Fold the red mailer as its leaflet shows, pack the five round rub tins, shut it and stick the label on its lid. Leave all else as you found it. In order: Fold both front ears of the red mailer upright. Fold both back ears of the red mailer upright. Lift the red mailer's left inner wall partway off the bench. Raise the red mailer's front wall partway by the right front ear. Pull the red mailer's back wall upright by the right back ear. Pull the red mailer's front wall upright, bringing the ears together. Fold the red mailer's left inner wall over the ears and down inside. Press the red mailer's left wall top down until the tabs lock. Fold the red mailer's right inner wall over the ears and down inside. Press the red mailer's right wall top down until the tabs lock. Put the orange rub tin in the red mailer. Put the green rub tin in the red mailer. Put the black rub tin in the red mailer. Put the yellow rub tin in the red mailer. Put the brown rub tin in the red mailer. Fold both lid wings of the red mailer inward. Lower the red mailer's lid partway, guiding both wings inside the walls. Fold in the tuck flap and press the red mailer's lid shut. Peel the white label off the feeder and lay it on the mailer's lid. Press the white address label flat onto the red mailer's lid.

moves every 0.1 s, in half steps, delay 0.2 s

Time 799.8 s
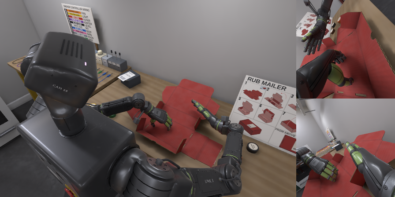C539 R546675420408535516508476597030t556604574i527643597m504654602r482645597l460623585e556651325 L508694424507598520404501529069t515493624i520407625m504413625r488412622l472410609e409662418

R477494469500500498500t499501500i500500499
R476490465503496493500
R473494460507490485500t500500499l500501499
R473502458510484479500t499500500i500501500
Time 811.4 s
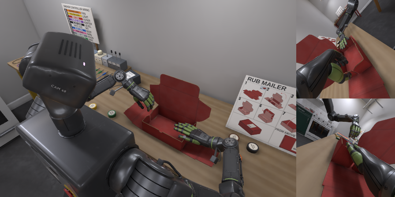C539 R538697396450583527439445556029t553605574i527644597m504654602r482645597l460623584e555657304 L486668439527596501420521556031t515476624i521430625m505431625r487430621l472427609e392649427

Rt499496507 L420476558494492491500
Rt500495507 L420478558494492491500
Rt503494507l500499502 L425478555493492493500
Rt503494507l499499502 L455486532497494495500
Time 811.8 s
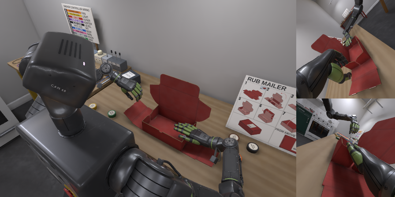C539 R538697396450583527439445557028t552605574i527644597m504654602r482645597l461623584e555658304 L470661451535594499419530551031t515476624i521430625m505431625r487430621l472427609e380645425

L488496510
Rt502495506l499499501
Rt503495506l499498502 L504500499500500502500
Rl498497503
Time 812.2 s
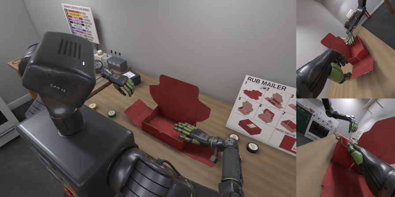C539 R538697396450583527439445556030t553604575i527644597m504654602r482645597l461625584e555657304 L461659457538592498419535547031t515476624i521430625m505431625r487430621l472427609e373642423

Rt503495505
Rt504495505l497498502
Rl497499500
Rt507495504l497499500 L504498501
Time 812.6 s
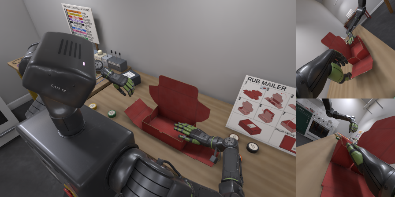C539 R538697396451583527438445556030t552604576i527644597m504654602r482645597l462623586e555657304 L461659456538593498419534547031t515476624i521430625m505431625r487430621l472427609e373642423

Rl497499500
Rt505496504l497499499
Rt505495504l496499499
Rt505495504l496499499
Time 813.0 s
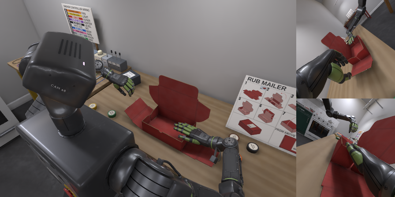C539 R538697397451583527438445556030t554604575i527644597m504654602r482645597l461623586e555657304 L461659457538593498419534547031t515476624i521430625m505431625r487430621l472427609e373642424

Rt505494505l497499499
Rt503496504l497499498 L499506504t500507500i500494500m499493500r500493500l500494500
Rt503496504l498500497 L474530520497498495500t500508500i500492500m499491500r500492500l500492500
Rl498501496 L451558536494494491500t500507500
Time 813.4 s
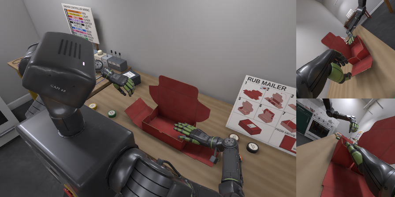C539 R538697396451583528438445556031t557603575i527644597m504654602r482645597l460623586e555658304 L461659456538593498419534547031t515476624i521430625m505431625r487430621l472427609e373642424

Rt504495505l500499499 L449578533494494491500
Rt502496506l501499500 L465582522496496491500
Rl501499501 L486584508496498491500
Rt501495507l501500501 L501582496497500493500
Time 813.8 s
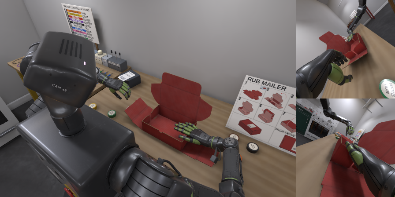C539 R539698397450583526439445557030t557604573i527644597m504654602r482645597l458623582e555657305 L453672463544590496420541543048t515484624i521422625m504422625r487422621l472420609e370645420

Rt502496506l501500502 L514562488499500496500
Rt502495507 L523538484498500498500
Rl501499503 L528504479497502495500
Rt502494507 L533478478495504493500
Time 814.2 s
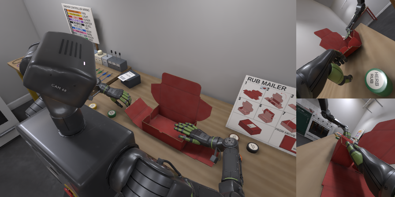C539 R538697396450583526439445557029t557604572i527644597m504654602r482645597l459624582e555657305 L453687462549587494422547542048t515484624i521422625m504422625r487422621l472420609e374653416

Rt502494508l501498503 L535466478494504491500
Rt502494507 L539466475494506489500
Rt503494507l500498503 L549476468491508484500
Rt503494507l500498503 L556484464489508482500m501500501
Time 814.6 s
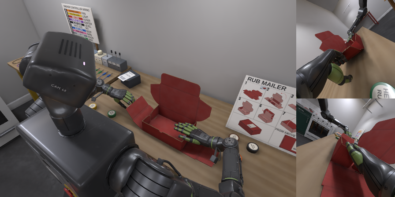C539 R539697397450583526439445557030t555604574i527644597m504654602r482645597l460624583e555657305 L460683457553584489426553542048t515485624i521422625m504422625r487422621l472420609e376655415

Rt502495507 L558488460489508482500e532522494
Rt502495506l499497503 L558484460489508482500e532520494
Rt503495506l499497504 L558480460487508481500e536522492
Rt504495505l499498503 L554478463487506481500e536522490
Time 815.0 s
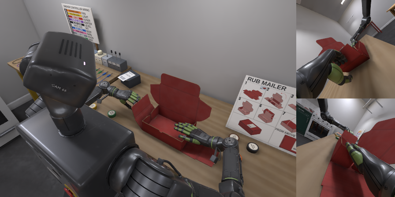C539 R539697397450583526439445557030t554604575i527644597m504654602r482645597l461623584e555657305 L472679449563575479437565542048t515485624i521422625m504422626r487422621l472420609e382659414

Rl499498503 L535484478492504488500
Rt505495505
Rt505495504 L502498498498500500500
Rt505495505l498498502 Li500498501
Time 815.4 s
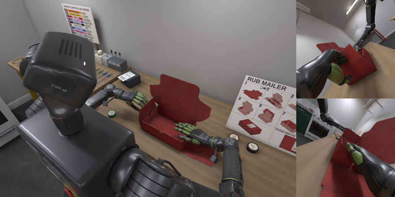C539 R539697397450583527439445556030t554604575i527644597m504654602r482645597l461623585e555657304 L481675443569566472446574539047t515485624i521423625m505422626r487422621l472420609e389663412

Rt505494506 L505500497
L523494486497502495500i500497500
Rt506494505 L540490473495502493500
Rt506493505 L547494468498502498500
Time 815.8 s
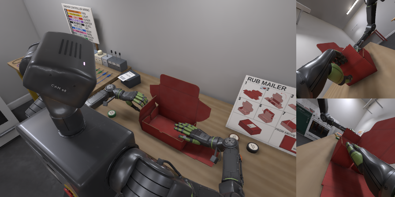C539 R539697396450583527439445556029t554604574i527644597m504654602r482645597l460623585e555657304 L481675443570566471446574539048t515485624i521423626m505422626r487422621l472420609e389663412

Rt507494504 L543502467507500507500
L533508476515500519500
Rt510493504 L524514482520500526500i499498501
Rt510493504l498497502 L517516487521500530500
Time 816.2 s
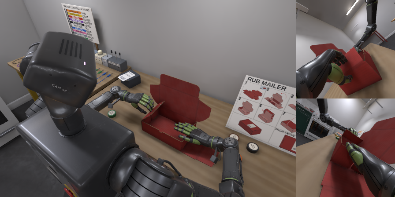C539 R539697397450583527439445556030t554604574i527644597m504654602r482645597l460623585e555657304 L490675436568567471445573540048t515485624i521422625m505422626r487422621l472420609e393665411

L514514488521500528500i500499501
Rt510493504l498497502 L509510494515500517500
Rl498499502 L504504499505500507500i501501500m499499500
Rt507494505l499500501
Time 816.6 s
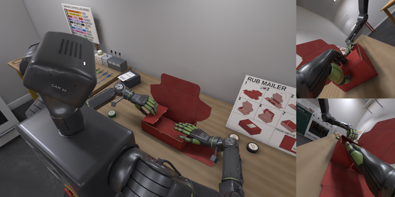C539 R539697397450583526439445557031t558603574i527644597m504654602r482645597l460622585e555657305 L493678434553583482432554550049t515485624i520420626m505422626r487422621l472420609e393662415

Rt503495505l499498502 Li500502499
Rt501495506l499496504
Rt500496507 Li500503499
Rt501495507l499496504 L500510498504500503500t500495500i500505500m500505500r500505500l500506500
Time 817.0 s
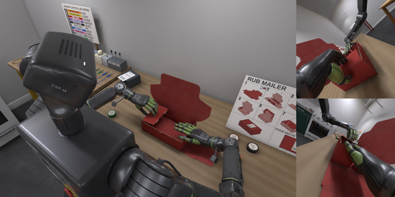C539 R539697397450583527439445557031t559603573i527644597m504654602r482645597l460623585e555657305 L493678434552584483432553550050t515485624i521419626m504421626r487422621l472420609e393661416

Rt501495506 L502528498508500510500
Rt500496506l499497504 L503544496513500519500t500495500i500501500m501502500r500505500l500506500e500492510
Rt502495506 L502548498518500526500t500496500i500498500m501499500r500505500l500506500
Rl499498502 L502542498521500528500t500496500r500504500l500505500
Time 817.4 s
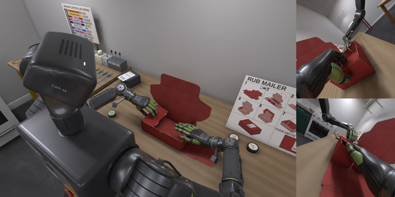C539 R539697396450583527439445557030t553604574i527644597m504654602r482645597l460621587e555657305 L493682434548586486429548552043t515481624i521422625m503424626r487426621l473425609e393661416

Rt501496506l499499501 L502538498523500531500t500496500r500499500l500505500
L502530500523500531500t500496500l500505500
Rt501496505l500500501 L502520500523500531500t500496500l500500501
Rt500497505l500499501 L500512500521500528500t500496500l500499500
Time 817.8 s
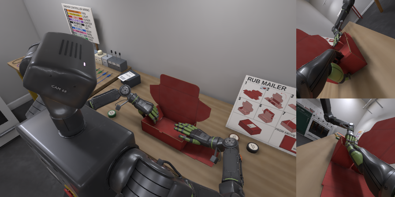C539 R539697396450583527439445556029t552604575i527644597m504654602r482645597l460622586e555658304 L493691434529596500422523558040t515476624i521420625m504422626r487426621l472431609e394659419

Rt500497505l500499501 L500506502518500526500t500496500
Rt500497505l499495505 L500500502513500519500t500496500
Rl498495505 Lt500497500r501500500
Rt499497504l498499501 L500500502t500497500
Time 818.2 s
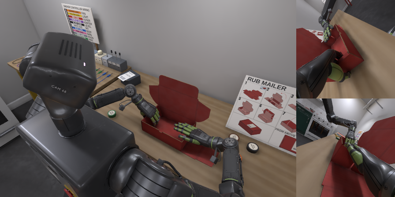C539 R538697396451583528438445556029t551605575i527644597m504654602r482645597l461623585e555658304 L492693435510598515419499559035t515471624i521420625m504422626r487425621l472430609e399655423

Rt499498504l498500499 Lt500497500
Rt502497503l498500498 L500500502500500502500
Rl498500499 L500500502t500497500
Rl498499499 Lt500497500
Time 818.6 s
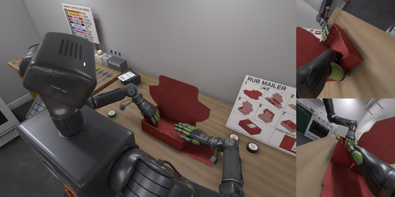C539 R538697396451583528438444555029t550605575i527644597m504654602r482645597l461622586e555658304 L492693435508598516419497559032t515467624i521420625m504421626r488425621l472430609e400655424

Rt502497503l498499499 Lt500497500r499500500
Rt501498503l498499499 Lt500496498i500503500m500503499l500494500
Rl498499499 L500500502497500495500t501485494i500509499m500506498r500502500
Rt501498504l498499499 L497500504492500488500t503476489i500515498m500509498r501504499l500496500
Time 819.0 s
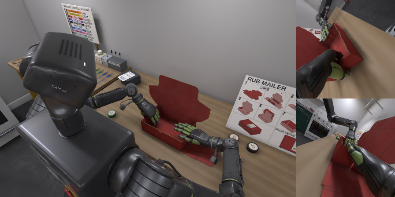C539 R538697396451583528438444556029t550605575i527644597m504654602r482645597l461623586e555658304 L492693435507598516419496559030t515465625i521420625m504421626r487424621l472430609e400655424

Rl497495502 L495498505487500483500t503475489i500514498m500508498
Rl498499498 L497496504485500481500t503477490i500511498m500506499r500503500l500502500
Rt499497504 L500496500485500481500m500504499
Rt499497505l500503495 L503496496487500481500i500507498m500503500r500502500
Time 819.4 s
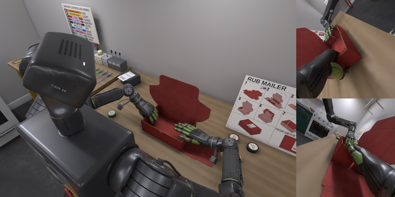C539 R538697396451583527438445556028t551606573i527644597m504654602r482645597l459621587e555658304 L490694436515598510419507559009t516455621i521432624m504430623r488428621l472425609e397655423

Rt498497506l501501499 L505494497489500484500t502484493m500503500r500503500l500502500
Rt499497506l501500501 L502494498488500486500t502483492
Rt499496506l501499502 L502494498492500488500t503480491r500502500
Rt499496507l501499502 L502494500496498491500r500502500
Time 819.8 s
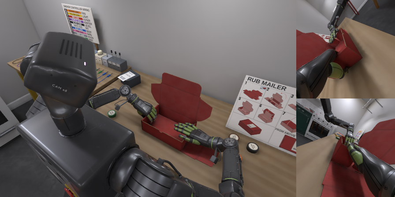C539 R538698396450583526439445557028t552606573i527644597m504654602r482645597l459623581e555658304 L490694437525597503421519558006t516454621i521435624m504433623r488430621l472426609e394657420

Rt499496507l501499503 Lr500502500
Rt498496507 L502494498497500495500t502478489m500502499r500502500
Rt498496507l501498503 Lr500502500
L502496498500500502500r500502499
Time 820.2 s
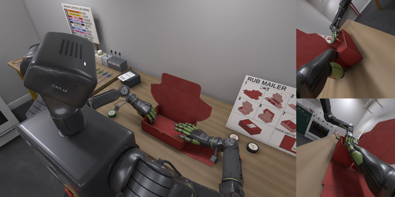C539 R539697396450583526439445557028t552605574i527644597m504654602r482645597l460624582e555658304 L490693436529596501421524557006t516456622i521435623m504434624r488433621l472426609e393658419

Rl500498503 L505498495508500512500r500503499
Rl500498503 L507502493513502519500
L510506492516502523500t502479490i499505499m500503499r500502500l501501500
L510506492514500521500l500502500
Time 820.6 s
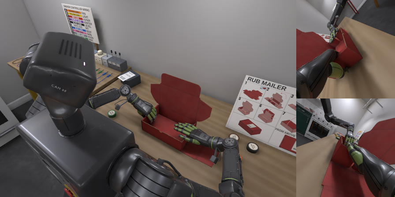C539 R538697396450583527439445557029t551605574i527644597m504654602r482645597l460623584e555658304 L490693437523597505420515558005t516455622i521435623m504434623r488433621l472427609e394657421

Rt499497506l499498503 Lr500502500
Li500506499r500503499
Ll500502500
Rt498497506 Li500505499
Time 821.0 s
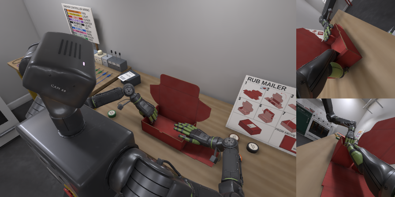C539 R538697396450583527438445556029t551605575i527644597m504654602r482645597l460623585e555658304 L490694437512598513419502559005t516455622i520435624m504435623r488434621l473429609e397655423

Rt499496505 L505502495498500500500
Rt500496505l499497502 L505498495495500495500l500502500
Rt500496505 L505496497492500490500
Rl499499501 L505498497490500488500
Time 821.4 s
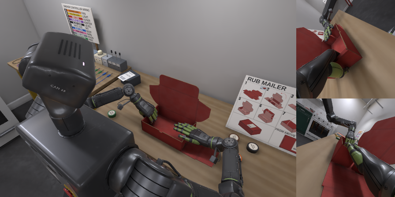C539 R538697396451583527438445556028t550605575i527644597m504654602r482645597l460623586e555658304 L490694436513598512419503559005t516455622i521436624m504435623r488435621l473431609e397655423

Rt500497506 L503498496488500486500i500506498m500504499l500501500
L503498496489500484500i500506499
Rl500498502 L500498498489500484500
Rt498497505 L500498498490500486500i500505499
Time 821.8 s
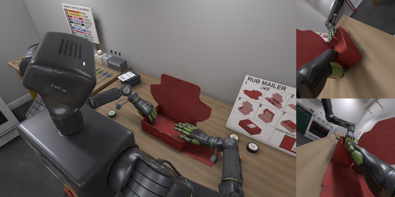C539 R538697396450583527439445556029t551605575i527644597m504654602r482645597l460623585e555658304 L490693437522597505420515558005t515455622i521436624m504435623r488434621l473432609e395656422

Rt499497505 L500498500492498488500
Rl500498502 Lt502477489m500503499
Rt500496505 Li500504499m500502499
Rt499497505l500499501
